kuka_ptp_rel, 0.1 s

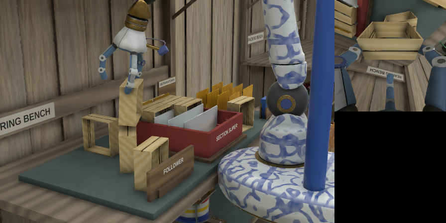R joints -14 3 15 101 -5 59 -54, 467 204 1119, 29 10 -95, 7 99 12, 105, tips 0 -69 146, 57 35 146, -39 22 147. Torso joints 506. Base. Camera -279 1193 1373, 50 -82 -27, -86 -51 -1

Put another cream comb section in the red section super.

PTP_REL {A1 0.94, A2 -1.91, A3 -0.96, A4 1.93, A5 -0.10, A6 -0.14, A7 2.00}
GRIP(89.6)
